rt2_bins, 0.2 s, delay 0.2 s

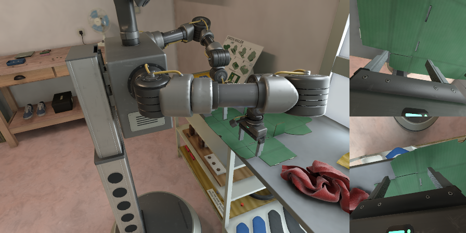R 454 -176 35, 0 5 -100, -11 99 5, 100. L 446 102 45, 1 -7 -100, 11 -99 7, 100. Base. Camera -10 -798 654, 20 83 -53, 96 -28 -7

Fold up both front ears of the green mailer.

0 128 128 128 128 128 128 22 126 128 127 128 128 128 23 128 128 128
